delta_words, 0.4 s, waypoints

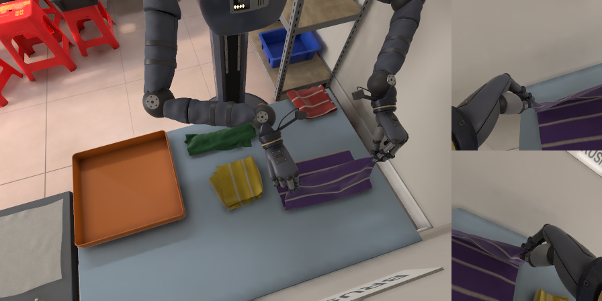R 175 739 254, 31 88 -36, 17 -42 -89, 0, tips 16 39 125, 25 49 125, 5 48 126, -10 43 56, -22 42 51. L 433 730 337, -17 85 -50, -40 40 82, 0, tips 15 -42 125, 25 -50 126, 7 -47 126, -10 -43 56, -22 -42 51. Base. Camera 847, -3 89 45, 100 3 0

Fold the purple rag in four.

R left 8 down 20 away 27 tipnear 1 open 1t501518494i496491497m500492496r499500500l500500501 L left 9 down 22 away 29 tipnear 1t501482494i496510496m498508496r500500500l500500500 B500500500
